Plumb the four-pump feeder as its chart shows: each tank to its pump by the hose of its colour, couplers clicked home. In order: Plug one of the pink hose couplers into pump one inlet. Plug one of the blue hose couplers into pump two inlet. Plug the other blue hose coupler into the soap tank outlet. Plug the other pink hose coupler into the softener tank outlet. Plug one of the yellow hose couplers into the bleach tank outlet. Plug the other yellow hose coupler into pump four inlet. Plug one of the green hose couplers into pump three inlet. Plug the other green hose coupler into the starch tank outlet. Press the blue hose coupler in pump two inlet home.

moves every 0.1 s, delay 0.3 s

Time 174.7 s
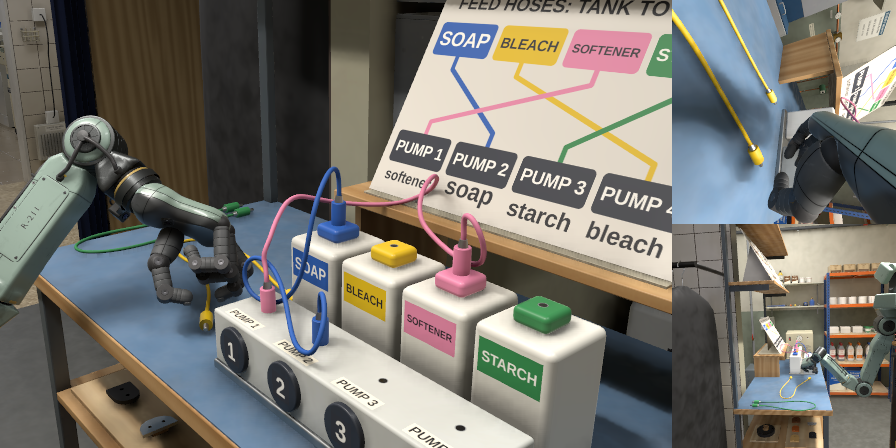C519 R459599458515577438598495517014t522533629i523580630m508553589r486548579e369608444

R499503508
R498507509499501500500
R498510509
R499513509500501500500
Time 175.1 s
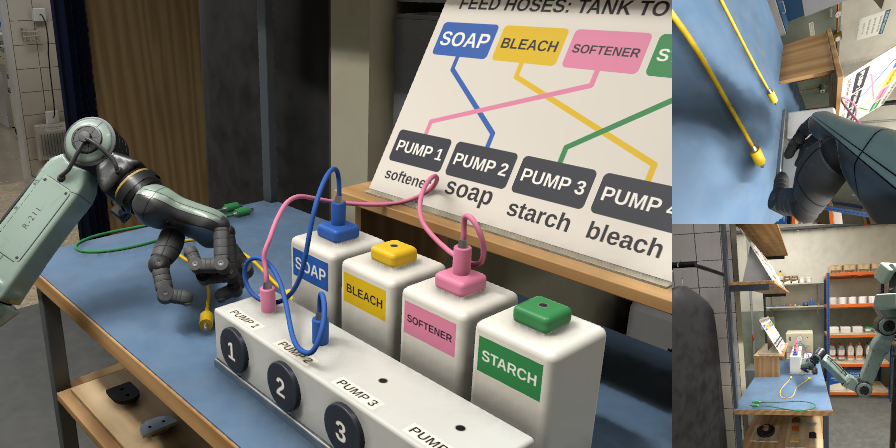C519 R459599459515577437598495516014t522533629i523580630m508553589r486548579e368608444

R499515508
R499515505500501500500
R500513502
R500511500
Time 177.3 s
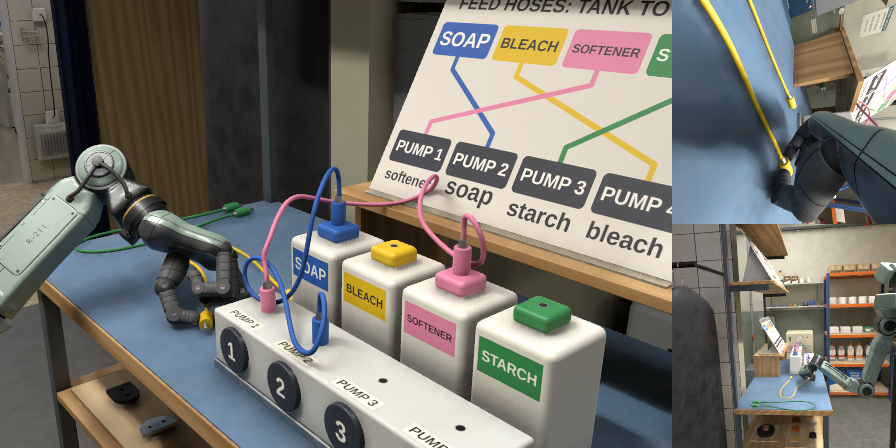C519 R458610464514576437599494514004t522539627i524572630m508553589r486548579e365609443

R500496500i503480488m500500496r500500497
R500490499t504520489i504480487m500500496r500501497
R500486499t503516491i504483489m500500496r500501497
R500485500t502512494i502487492r500501497
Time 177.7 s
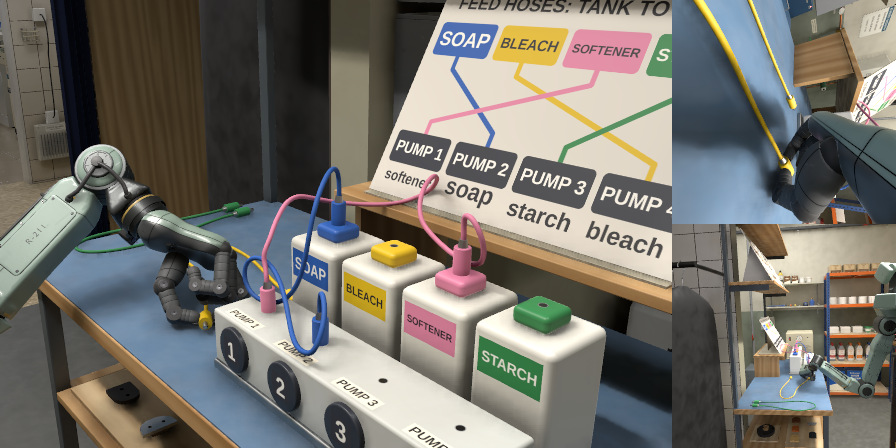C519 R458610464514576437599494514003t521540628i524571630m508553583r486548574e365609443

R500486500t502508496i502490495m500500497r500501497
R500492500t501508496m500501497r500501497
Rr500501498
R500500500
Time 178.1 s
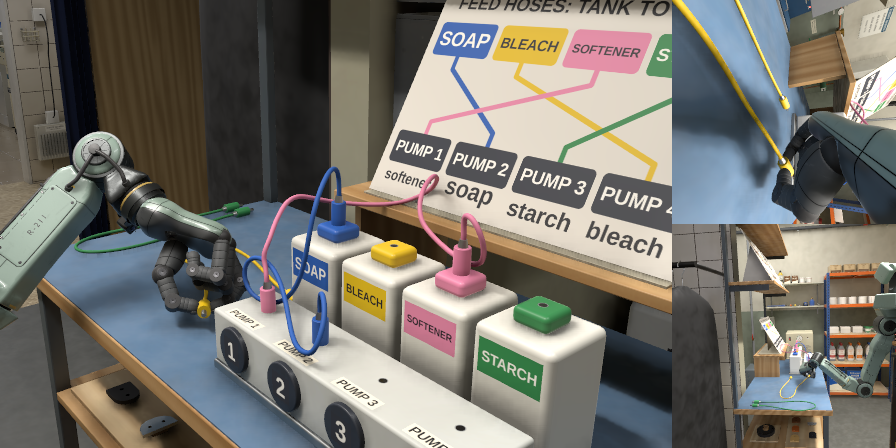C519 R458605464513576437599495514003t521540628i524571630m508553578r486549570e367608445

Rr500502499
R500498500
R501491499
R502482496
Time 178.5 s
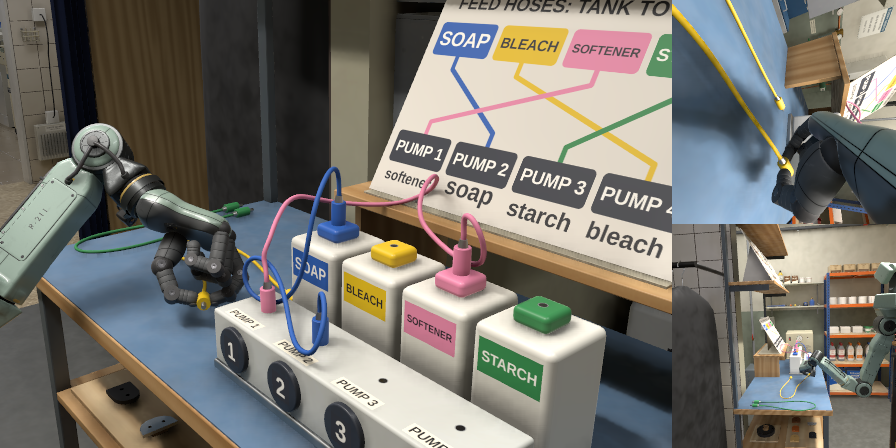C519 R458603464513576437599495514004t521539628i525571631m508554575r486550568e368607446

R505470491501500499500
R508461485502500497500
R512456479503500495500t500510496i501490494
R515455476504500493500t500512495i502487493r500500501
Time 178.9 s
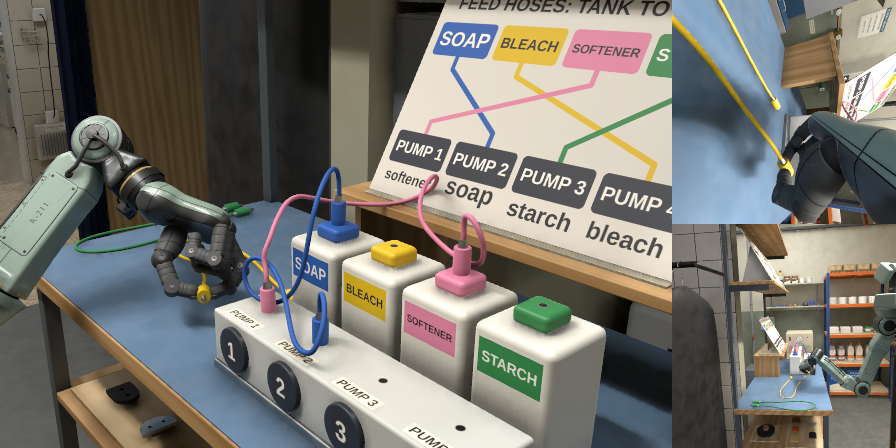C519 R458598463513576436599495514004t521539628i525571631m508554575r486552567e370607447

R518455474506500492500t501514494i503485491
R520456472507500491500t502516492i504483489
R522458471508500490500t503517491i503482488
R523459471509499490500t504519490i503480486
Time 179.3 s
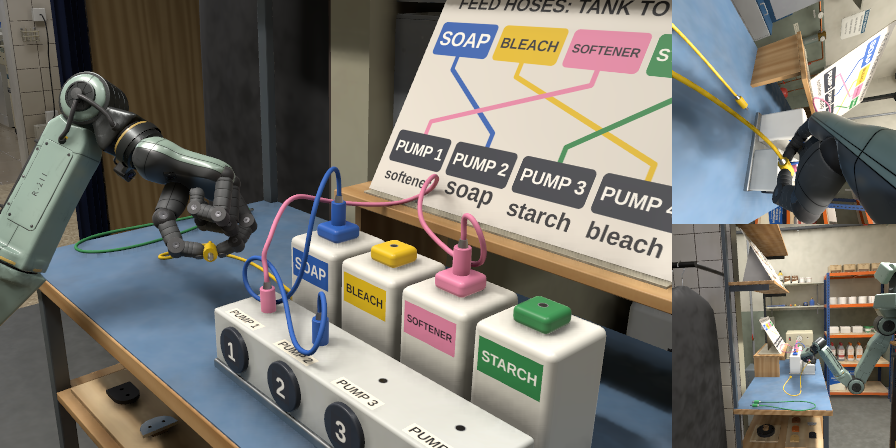C519 R463580455519578440598487514003t520540628i524571631m508554575r486552567e379603450

R525460472511498490500
R528462472514498490500
R531463472518498491500
R532465474521497492500
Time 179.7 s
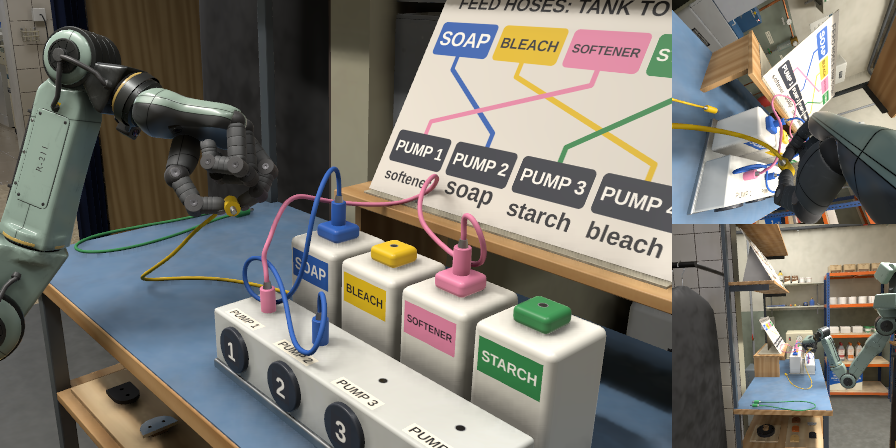C519 R473561443531581451595471512003t518540627i524570631m508554575r486552568e393598447

R533470478524497495500
R532476482526498498500
R530483487526498500500
R527490492527499502500
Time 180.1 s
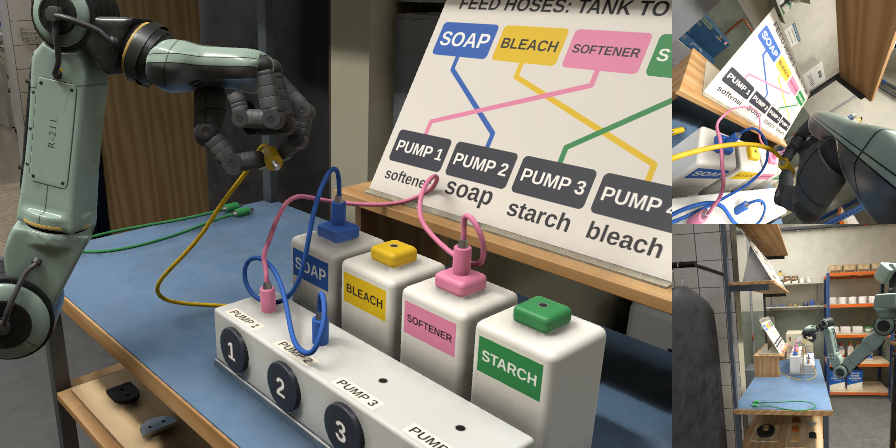C519 R487545432543586474590457506003t518540627i524570631m508554575r486552568e409589436

R525496496527500504500
R523500499527500505500
R522505501527501506500t504519491
R521510503526502507500
